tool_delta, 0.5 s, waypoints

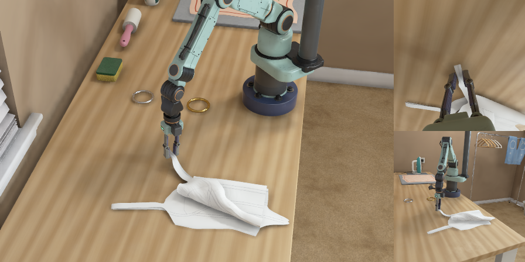R -63 1173 1360, -3 100 -1, 88 3 47, 15. Camera 1216, 0 63 78, 100 -1 0

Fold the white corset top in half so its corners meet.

R458395461524504434485
